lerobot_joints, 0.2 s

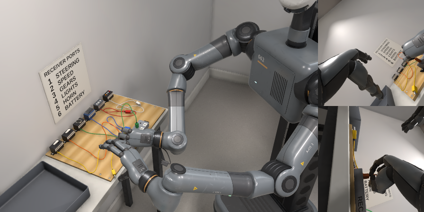R joints 62 31 -91 79 -20 -99 67, 678 -133 53, 48 -83 -30, 79 25 56, 0, tips 17 47 107, 25 55 108, 6 44 66, -13 42 59. L joints 43 24 -6 72 108 -53 -83, 741 67 151, 54 -68 -50, -3 58 -82, 96, tips 17 13 122, 29 -106 123, 6 -107 125, -18 -107 121. Torso joints 572. Camera 842 789 929, -26 -74 -62, -93 37 -5
{"right_j1.pos": 62.5, "right_j2.pos": 30.6, "right_j3.pos": -91.4, "right_j4.pos": 79.4, "right_j5.pos": -19.9, "right_j6.pos": -99.0, "right_j7.pos": 66.7, "right_grip.pos": 0, "right_thumb_x.pos": 16.6, "right_thumb_y.pos": 46.6, "right_thumb_z.pos": 106.6, "right_index_x.pos": 24.7, "right_index_y.pos": 55.4, "right_index_z.pos": 108.1, "right_middle_x.pos": 5.6, "right_middle_y.pos": 44.1, "right_middle_z.pos": 66.5, "right_ring_x.pos": -13.4, "right_ring_y.pos": 41.7, "right_ring_z.pos": 59.1, "left_j1.pos": 42.9, "left_j2.pos": 24.1, "left_j3.pos": -5.7, "left_j4.pos": 72.2, "left_j5.pos": 108.0, "left_j6.pos": -53.2, "left_j7.pos": -82.9, "left_grip.pos": 100, "left_thumb_x.pos": 16.9, "left_thumb_y.pos": 12.7, "left_thumb_z.pos": 121.9, "left_index_x.pos": 29.1, "left_index_y.pos": -106.0, "left_index_z.pos": 123.5, "left_middle_x.pos": 5.6, "left_middle_y.pos": -106.9, "left_middle_z.pos": 124.6, "left_ring_x.pos": -18.0, "left_ring_y.pos": -107.0, "left_ring_z.pos": 121.0, "t1.pos": 572.0}

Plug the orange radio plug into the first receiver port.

{"right_j1.pos": 62.5, "right_j2.pos": 30.7, "right_j3.pos": -91.4, "right_j4.pos": 79.3, "right_j5.pos": -19.9, "right_j6.pos": -99.0, "right_j7.pos": 66.7, "right_grip.pos": 0, "right_thumb_x.pos": 16.6, "right_thumb_y.pos": 36.6, "right_thumb_z.pos": 107.6, "right_index_x.pos": 24.7, "right_index_y.pos": 58.4, "right_index_z.pos": 108.1, "right_middle_x.pos": 5.6, "right_middle_y.pos": 44.1, "right_middle_z.pos": 72.5, "right_ring_x.pos": -13.4, "right_ring_y.pos": 40.7, "right_ring_z.pos": 64.1, "left_j1.pos": 42.9, "left_j2.pos": 24.1, "left_j3.pos": -5.7, "left_j4.pos": 72.1, "left_j5.pos": 108.0, "left_j6.pos": -53.2, "left_j7.pos": -83.0, "left_grip.pos": 100, "left_thumb_x.pos": 16.9, "left_thumb_y.pos": 12.7, "left_thumb_z.pos": 121.9, "left_index_x.pos": 29.1, "left_index_y.pos": -106.0, "left_index_z.pos": 123.5, "left_middle_x.pos": 5.6, "left_middle_y.pos": -106.9, "left_middle_z.pos": 124.6, "left_ring_x.pos": -18.0, "left_ring_y.pos": -107.0, "left_ring_z.pos": 121.0, "t1.pos": 571.9}
